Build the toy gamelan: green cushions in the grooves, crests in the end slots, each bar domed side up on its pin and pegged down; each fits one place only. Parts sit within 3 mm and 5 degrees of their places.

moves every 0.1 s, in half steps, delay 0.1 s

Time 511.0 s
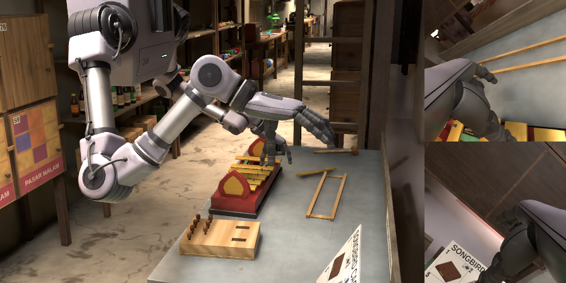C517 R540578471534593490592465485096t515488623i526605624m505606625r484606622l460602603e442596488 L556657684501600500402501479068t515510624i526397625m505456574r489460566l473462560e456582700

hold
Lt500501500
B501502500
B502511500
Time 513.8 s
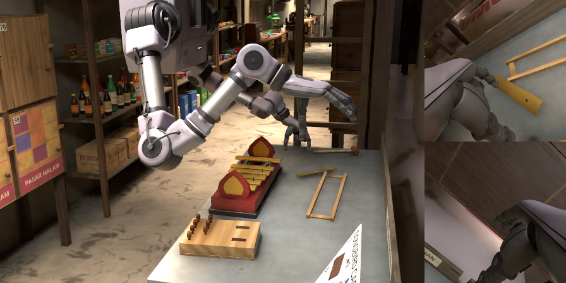C517 R563578519534593490592465485096t515488623i526605624m505606625r484606622l460602603e465596536 L585658731500600500400500509050t515497625i525409626m505456574r489460566l473462560e487581750

L526508495500538500500t499490500i499510499
L528508495500536500500t500489500i499511500
L528508497500536500500t500490500i499510500
L526510497500538500500t500491500i499510500
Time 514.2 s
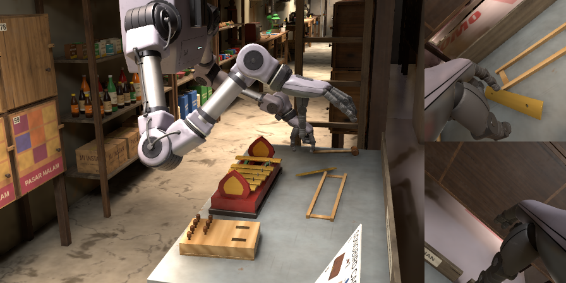C517 R564578519534593490592465485096t515488623i526605624m505606625r484606622l460602603e465596536 L590660730500600500405500533034t515487624i524419625m505456574r489460566l473462560e493581749

L526510497502538500500t500493500i499511500
L528512495502538500500t500493500i499511500
L527514493500538500500t500491500i499511500
L526518495500536500500t500490500i499509500
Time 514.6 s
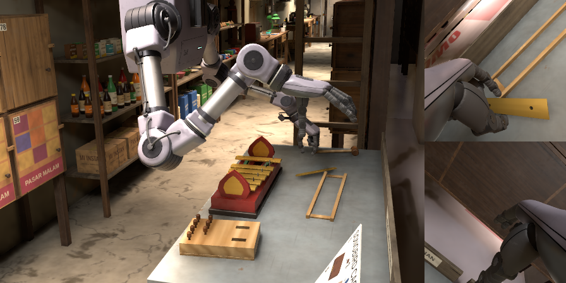C517 R564578519534593490592465485096t515488623i526605624m505606625r484606622l460602603e466596536 L597663730501600501420500560016t515476624i522433626m505456574r489460566l473462560e505583746

L526520497500538500500t500490500
L526524495500536500500t500496500i499504500
L526528495500532500500t500496500
L518532497500524502500t500495498i499508497m500500499r500500499l500500499
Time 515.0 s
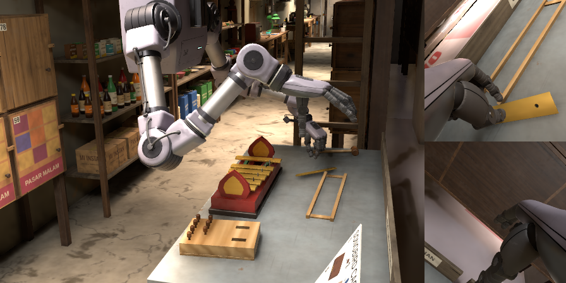C517 R564578519534593490592465485096t515488623i526605624m505606625r484606622l460602603e466596536 L602667729501600500436501577003t515466625i522441626m505456574r489460566l473462560e515586740

L512532498500518500500t500498500i500501500m500501500r500500501l500500499
L506522499502510500500i500499500m500500501r500500501l500501500
Lm500500501r500500501l500500501
hold
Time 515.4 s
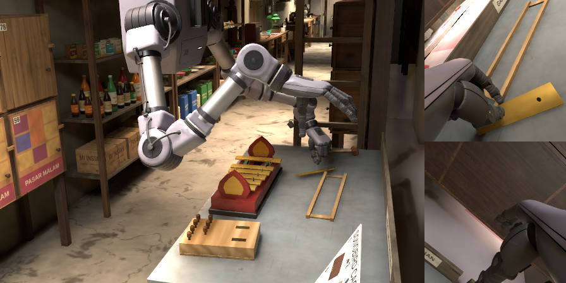C517 R564578519534593490592464485096t515488623i526605624m505606625r484606622l460602603e466596536 L605673728501600499447501585000t515464624i521444625m505457574r489460567l473462559e525587731

Lr500500499
hold
hold
L498500500
hold
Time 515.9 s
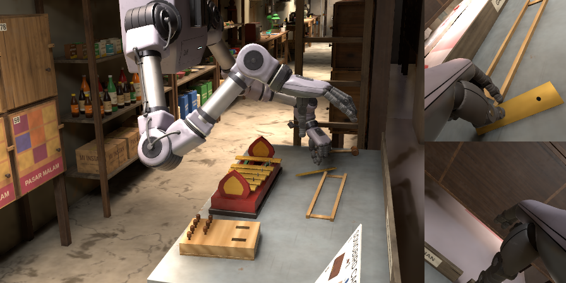C517 R564578519534593490592465485096t515488623i526605624m505606625r484606622l460602603e465596536 L605673728501600500447500585000t515464625i521442625m505457575r489460566l473462560e525588731

L498500500
hold
hold
L500508502
L500516502
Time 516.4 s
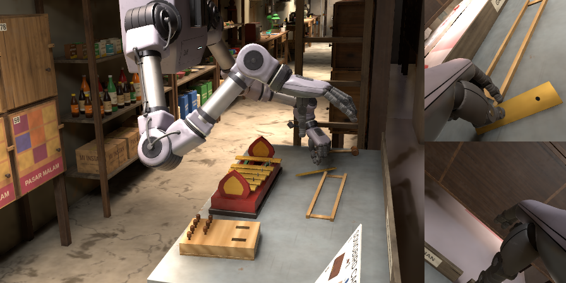C517 R564578519534593490592465485096t515488623i526605624m505606625r484606622l460602603e465596536 L604673728501600500447500585000t515464625i521442625m505457575r489460566l473462560e525588731

L500524500
L500524498
L500522498
L500516500
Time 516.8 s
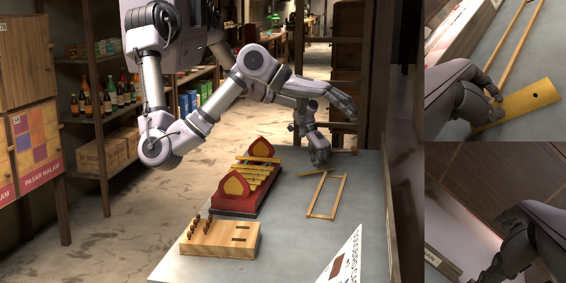C517 R564578519534593490592465485096t515488623i526605624m505606625r484606622l460602603e465596536 L604678728501600500447500585000t515464625i521442625m505457575r489460566l473462560e529588728

hold
hold
L498504498500500502500
hold
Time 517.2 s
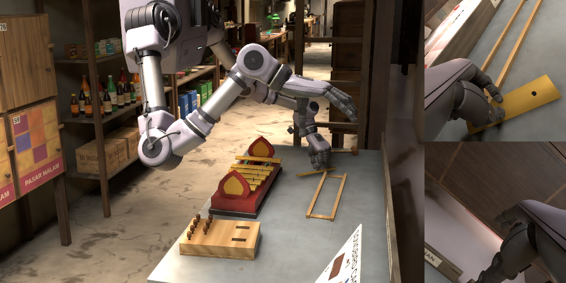C517 R564578519534593490592464485096t515488623i526605624m505606625r484606622l460602603e465596536 L604679728501600500447500585000t515464625i521443625m505457575r489460566l473462560e530588727

hold
Li500498501
L498506500
L496510501
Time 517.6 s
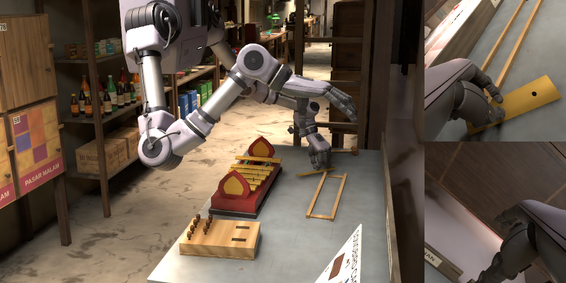C517 R564578519534593490592465485096t515488623i526605624m505606625r484606622l460602603e465596536 L604679728500600500447500585000t515464625i521443625m505457575r489460566l473462560e531588726

L495510505
L496504513
L495504519
L493508520i500501500
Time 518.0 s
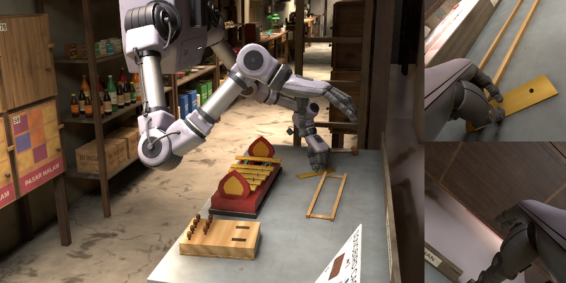C517 R564578519534593490592465485096t515488623i526605624m505606625r484606622l460602603e465596536 L603681731500600500447500585000t515464625i521442626m505457575r489460566l473462560e532587726

L491512518
L491514518
hold
L489514508
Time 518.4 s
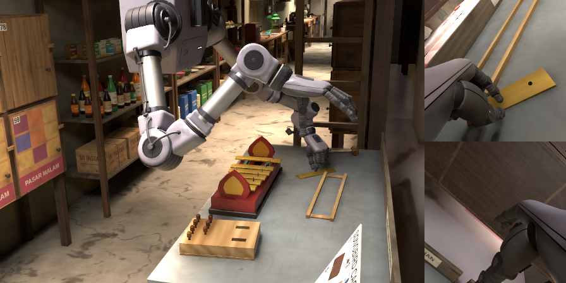C517 R564577519534593490592464485096t515488623i526605624m505606625r484606622l460602603e465596536 L603681733500600499447501585000t515464625i521442626m505457575r489460566l473462560e537584725

hold
Li500501499
hold
L489510504
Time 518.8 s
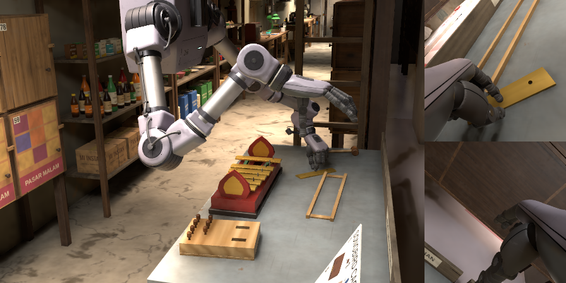C517 R564578519534593490592464485096t515488623i526605624m505606625r484606622l460602603e465596536 L603681733500600499447501585001t515464625i522441625m505457575r489460566l473462560e538584725

L489502504i500502500
L491492504i500503500
L496484501i500501500
L502478500
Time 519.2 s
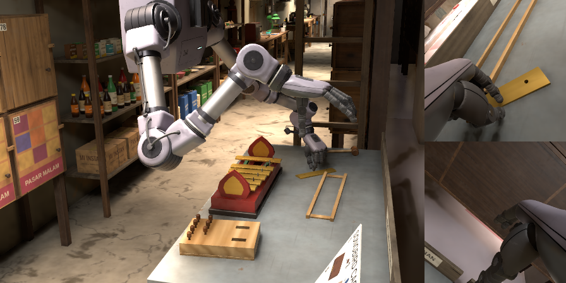C517 R563578519534593490592465485096t515488623i526605624m505606625r484606622l460602603e466596536 L602681734500600500447500585000t515464625i521443625m505457575r489460566l473462560e533586727

L500480500i500499500
L498488498
hold
hold
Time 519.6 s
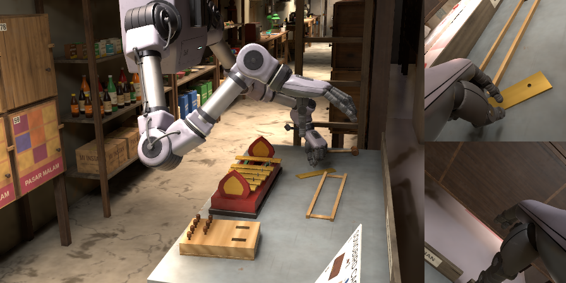C517 R564578519534593490592464485096t515488623i526605624m505606625r484606622l460602603e465596536 L602677734500600500447500585000t515465625i521442625m505457575r489460566l473462560e528587731

hold
L506492491500498498500
L511486480500496498500
L512492475500496500500
L510500476498496500500
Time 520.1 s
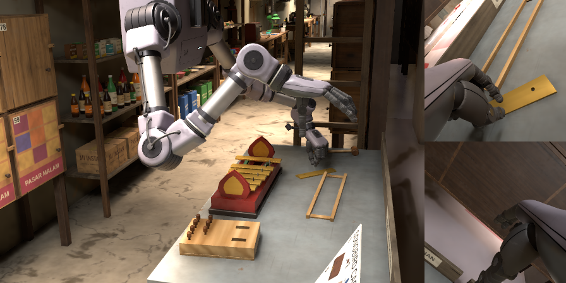C517 R564578519534593490592465485096t515488623i526605624m505606625r484606622l460602603e465596536 L603675731501600500445500584000t515465625i521442625m505457575r489460566l473462560e526587731

L507502484
L503502493
hold
hold
